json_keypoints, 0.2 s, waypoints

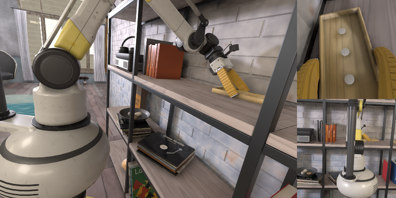R 171 -639 464, -50 -51 -71, -71 70 0, 96. Camera -421 -318 572, 96 6 -28, 9 -99 10
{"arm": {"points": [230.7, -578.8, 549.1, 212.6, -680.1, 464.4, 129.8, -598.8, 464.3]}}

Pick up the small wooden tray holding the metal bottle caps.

{"arm": {"points": [229.2, -577.2, 554.3, 207.7, -674.8, 469.3, 132.0, -600.5, 469.3]}}
